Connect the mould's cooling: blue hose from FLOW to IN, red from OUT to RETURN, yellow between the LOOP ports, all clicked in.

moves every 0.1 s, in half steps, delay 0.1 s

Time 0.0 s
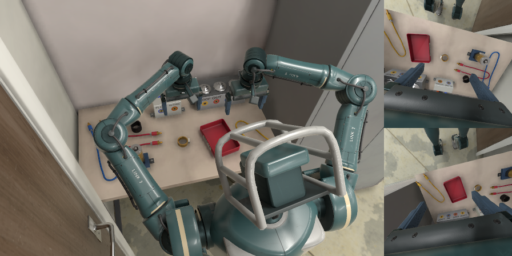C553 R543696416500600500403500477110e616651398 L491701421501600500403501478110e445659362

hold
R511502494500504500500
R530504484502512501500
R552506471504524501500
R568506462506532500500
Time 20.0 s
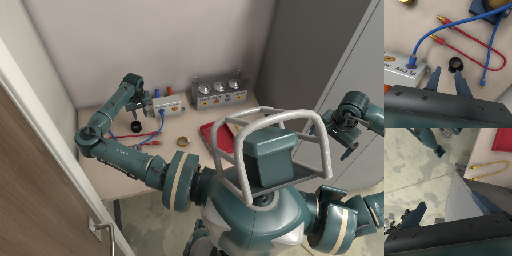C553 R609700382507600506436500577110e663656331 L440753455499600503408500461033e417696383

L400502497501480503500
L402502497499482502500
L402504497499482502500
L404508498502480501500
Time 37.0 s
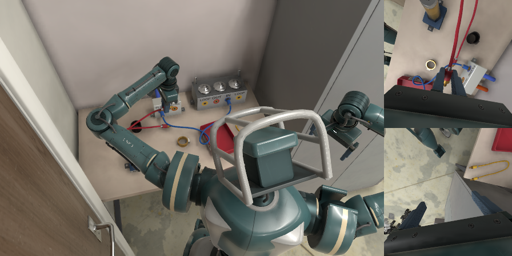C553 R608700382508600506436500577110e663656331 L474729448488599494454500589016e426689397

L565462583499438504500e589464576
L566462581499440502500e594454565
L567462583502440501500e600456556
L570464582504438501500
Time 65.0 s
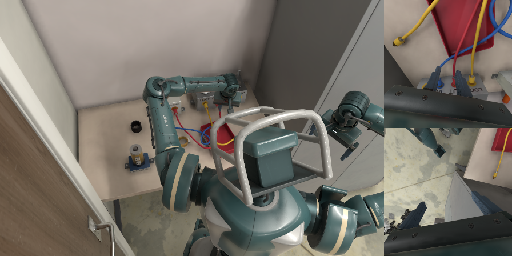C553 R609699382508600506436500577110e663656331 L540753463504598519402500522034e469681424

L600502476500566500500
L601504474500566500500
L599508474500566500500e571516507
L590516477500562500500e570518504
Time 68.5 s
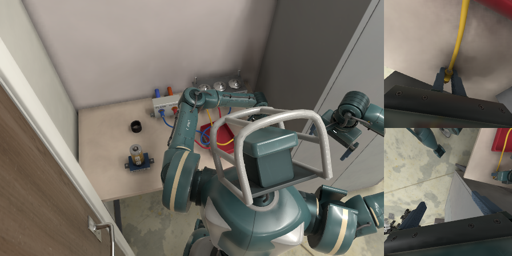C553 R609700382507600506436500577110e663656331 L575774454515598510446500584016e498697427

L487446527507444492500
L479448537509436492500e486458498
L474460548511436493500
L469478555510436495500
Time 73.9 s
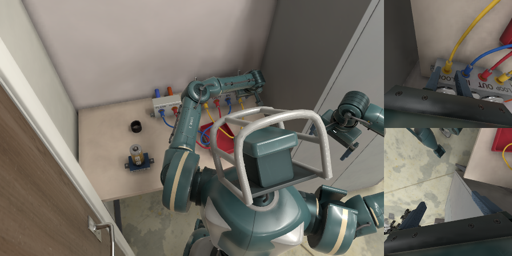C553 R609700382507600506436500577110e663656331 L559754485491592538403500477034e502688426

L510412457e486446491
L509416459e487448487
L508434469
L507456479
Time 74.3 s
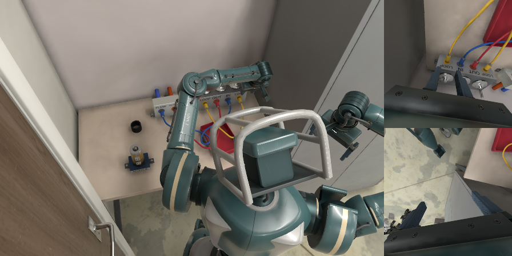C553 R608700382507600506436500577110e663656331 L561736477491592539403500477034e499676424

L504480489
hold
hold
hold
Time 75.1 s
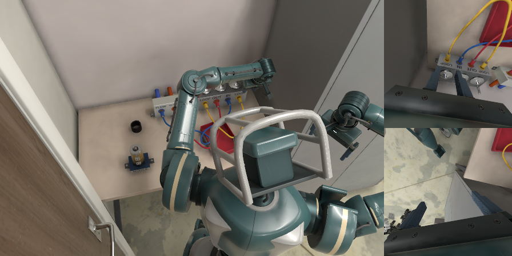C553 R608700382508600506436500577110e663656331 L562732475491592538403500477034e498673423

hold
hold
hold
hold
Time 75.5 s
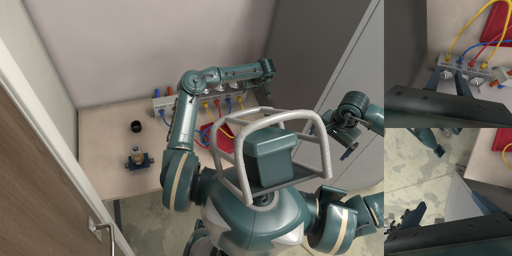C553 R608700382508600506436500577110e663656331 L562732475491592538403500477034e498673423

done
